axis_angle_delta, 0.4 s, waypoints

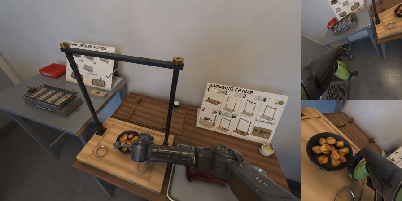R 465 46 795, 8 3 -100, 98 -16 7, 6, tips 16 30 122, 18 55 120, 4 48 116, -9 31 65, -19 30 75. L 180 580 1024, -1 -1 -100, -100 -9 2, 42, tips 15 -18 124, 24 -75 125, 7 -76 125, -10 -40 66, -22 -39 60. Base. Head 0 41. Camera 105 3 1436, 76 0 -65, 0 -100 0

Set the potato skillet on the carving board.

right position: 0.0 -0.1 -0.3; rotation: -0.69 0.72 -0.01 0.7; gripper: 3.4; thumb: -0.1 -0.9 0.1; index: -0.3 1.5 0.2; middle: -0.1 2.0 1.0; ring: 0.0 -0.1 -0.2; little: 0.2 -0.1 -0.3
left position: 0.0 0.0 0.0; gripper: 4.2; thumb: 0.0 0.0 0.0; index: 0.0 0.0 0.0; middle: 0.0 -0.1 0.0; ring: 0.0 0.0 0.0; little: 0.1 0.0 -0.1
base: 0.0 0.0 0.0
